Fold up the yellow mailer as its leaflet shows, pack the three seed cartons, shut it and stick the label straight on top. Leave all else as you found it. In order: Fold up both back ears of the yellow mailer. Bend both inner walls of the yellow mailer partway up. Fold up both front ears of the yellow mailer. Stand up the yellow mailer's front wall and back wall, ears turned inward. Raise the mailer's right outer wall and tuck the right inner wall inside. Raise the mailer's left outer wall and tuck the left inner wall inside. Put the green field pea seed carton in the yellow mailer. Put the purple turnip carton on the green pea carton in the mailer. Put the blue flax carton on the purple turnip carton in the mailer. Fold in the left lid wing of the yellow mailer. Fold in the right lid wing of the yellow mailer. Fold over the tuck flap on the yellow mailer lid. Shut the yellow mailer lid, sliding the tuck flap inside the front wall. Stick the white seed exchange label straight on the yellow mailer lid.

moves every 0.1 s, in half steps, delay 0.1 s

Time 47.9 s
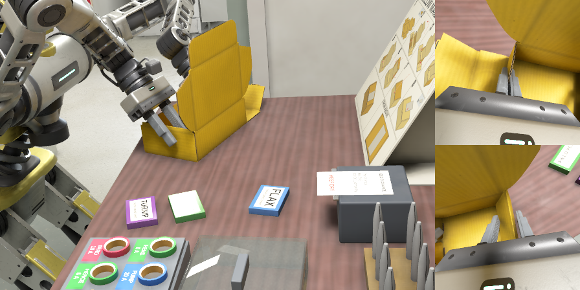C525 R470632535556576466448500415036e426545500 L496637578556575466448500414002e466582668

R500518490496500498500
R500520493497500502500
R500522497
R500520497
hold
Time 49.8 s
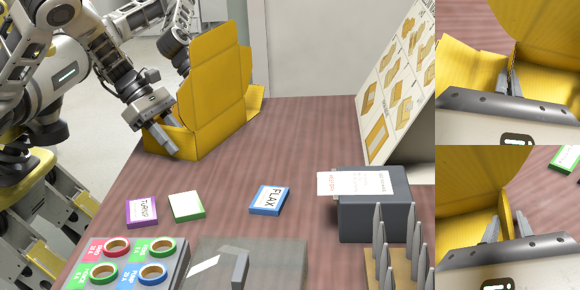C525 R470635534557574465448499414018e428546501 L497637578557575466448500414013e466582667

R500512490
R501514494
R501516494
R501516494497500495500
hold
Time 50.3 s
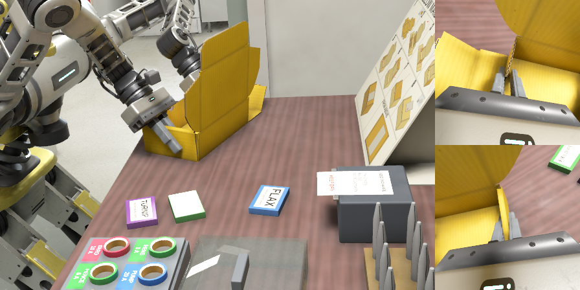C525 R470635534556575466448500415008e427546500 L497637578557575466449500414013e466582667

hold
R501518494497500495509 L484472512
R501522494 L469444522502502503500
R501526494 L476438525509502513500
R499530496498500497509 L492450520515500524500
R499534496 L502460516519500530500
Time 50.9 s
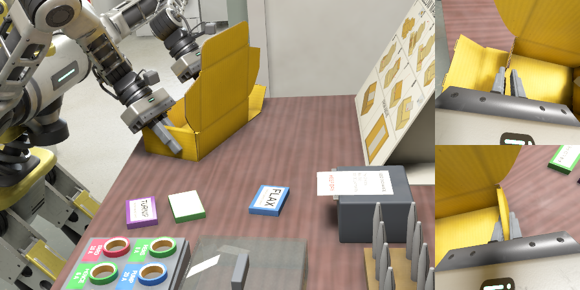C525 R470635533558574465448501415009e428546500 L492626583549582470448500414013e461577671

R499536496 L507468517521500532500
L517478530518500532500
L529486548518500532500e497494500
L543496567518500532500e495502506
R501530494495500496509 L553504580517500530500e497510510
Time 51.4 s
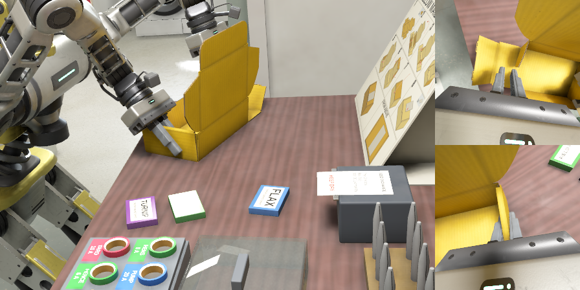C525 R469636534557575466448501415009e428547500 L497620593523596485448500415013e461574669

L557510587515500528500e502514506
R501528494 L556514585517500527500e506510498
R501518494 L546532571515500524500
R501510494 L535554552511500519500
R501508494 L519580526
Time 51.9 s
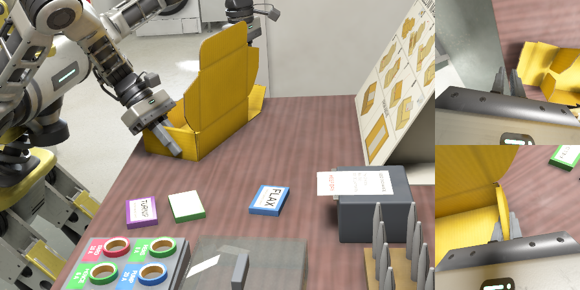C525 R469636534556575466448501415009e428547500 L509627613500600497448497414013e463578669

L503590505
R502508496 L498562497502500499500
R502508496
L500502497
hold
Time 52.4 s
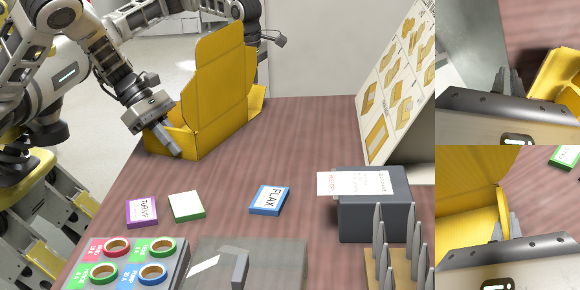C525 R469636533557575466448500415009e428547500 L510639614499600499448498415013e464583670

hold
hold
hold
L502502499
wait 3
L494502485500500500523
L486502470
L482504464e508488484
L480504465
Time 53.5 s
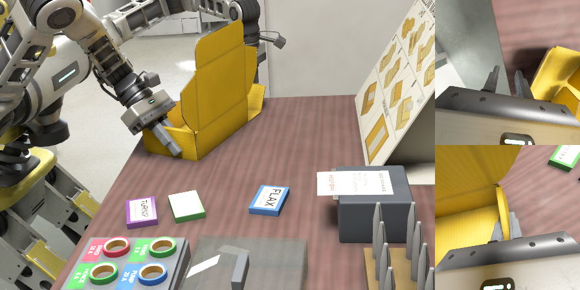C525 R469636533556575466448500415009e428547500 L508639610499600499448498415036e465582668

L481502467
L483502470
L489498481493500505500
L495494489487500509500
L496488491478500514500
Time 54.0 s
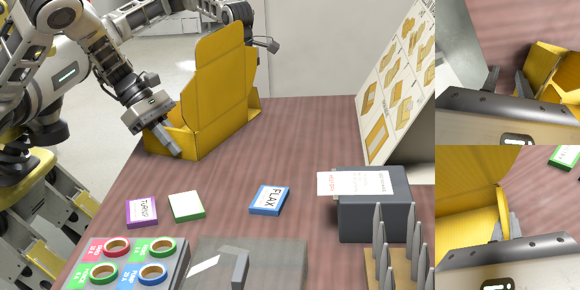C525 R469636533556575465448500415009e428547500 L504639603497600496448495415036e466581666

L495484489474502516500
L491480484481502511500
L488476479490500507500
L484476474495500503500
L483478470
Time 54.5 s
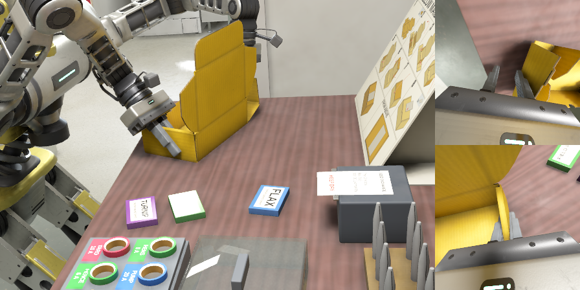C525 R469636533556575465447500415010e428547499 L502634601489598482449479416035e465582668

R507506503495498493500 L481482470
L479486468
L481490470
L483490473e502484489
L488486479
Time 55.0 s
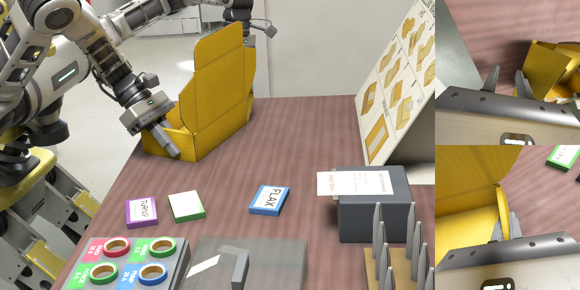C525 R469636532556575465447500415010e428547499 L499627595489597481449478417036e466579665

L491482484
L491478484
R503508500 L488476479
L483482470
L480494465499500498500
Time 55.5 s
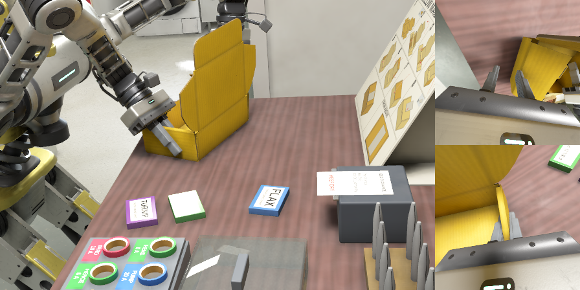C525 R469636533557575466448501415010e428547500 L495622590488598481449478417036e467575662

L481506467494500492500
L483514473488500484500
L488516477488500477500
L490512475490500473500
L494512477492498469500e488490511
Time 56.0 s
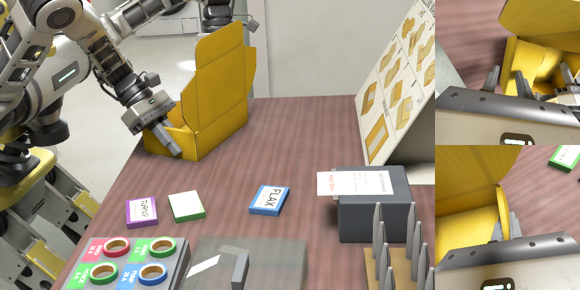C525 R469636533556575466448500415010e428547499 L491623582502597475446480418036e466575664

L500516483494496467500
L506518488497494468500
L511518495498494467500
L514518495496494466500
L516522496494494467500
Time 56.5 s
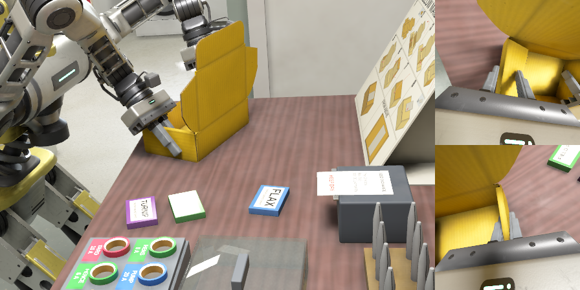C525 R469636533556575465447500415009e428547500 L491626578532591472445493417036e464574666

L519524496491494467500
L520526498489494468497
L523526498490496473500e503518505
L522524499490498480500e502518503
L516522501493498487500
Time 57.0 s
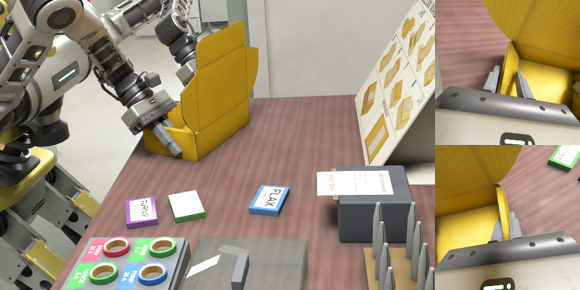C525 R470636533556575465447500415009e428547500 L495632577556576466447500415034e464578667

L512520506
L506520505503500498500
L504520502504500499503
L504522502
hold
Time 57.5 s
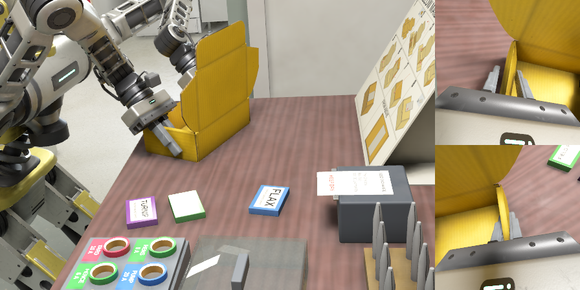C525 R470636533556575465447500415009e428547500 L497634577559573464447501415037e465579667

L504518502
hold
hold
hold
L505514504499498498463
L507514507497498500500
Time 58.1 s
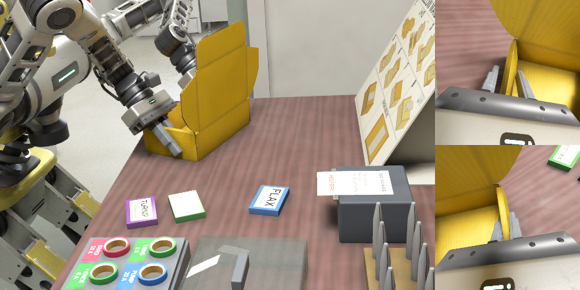C525 R470636533556575465447500415009e428547500 L496635577558574465447501415036e465579667

L510516507497498500500
L507522503
hold
hold
L507528503499498496509
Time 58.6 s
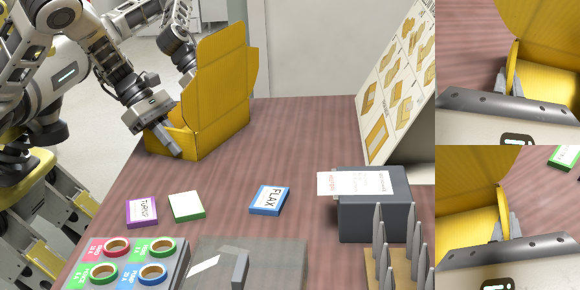C525 R469636533556575465447500415009e428547500 L497635578557574465447500415009e464580668

L507532503
L507538503499498498509
L505542504
L506544505499498498509
L505548504
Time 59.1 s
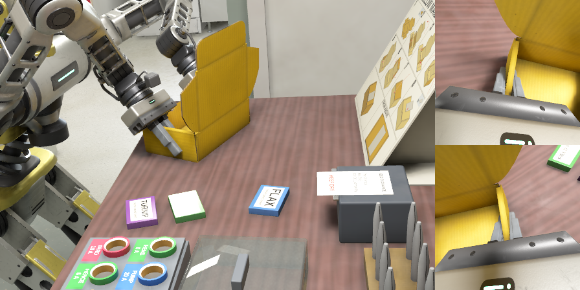C525 R469636533556575465447500415009e428547500 L497636578557574464447500415010e465581668

hold
hold
hold
L508542504
L508524504
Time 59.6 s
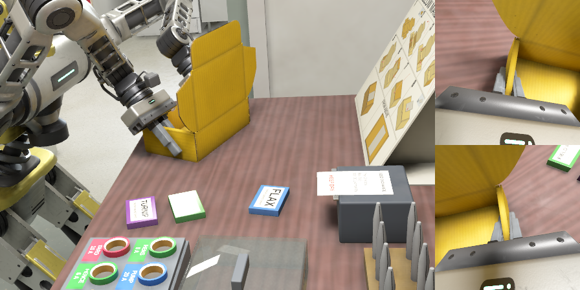C525 R469636533556575465446500416009e428547500 L497636578557574465447500415010e465581668

L507506503
R502508499 L507502503
hold
L507504503499498496500
hold
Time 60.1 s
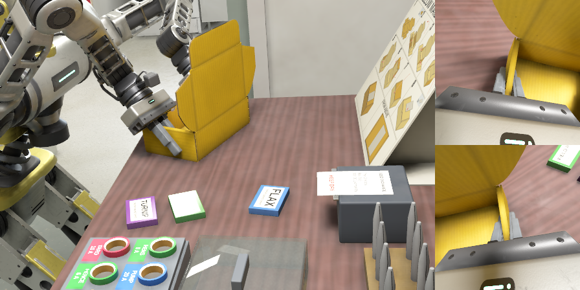C525 R469636533557574465447500415009e428547500 L496636578557574464447500415010e464581669

hold
R502500499500500500500 L502502499500500500500
hold
hold
L501502502
R500500500500500500500 L500500500
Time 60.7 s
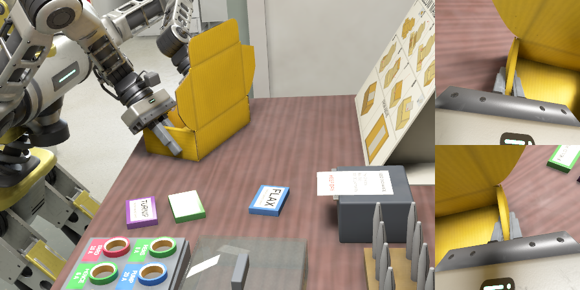C525 R470636533556575465447500415009e428547500 L497636578557574464447499415010e464581668

hold
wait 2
R500502500500500500540 L500502500500500500532
R500502500500500500540
R500502500500500500540
R500502500500500500535
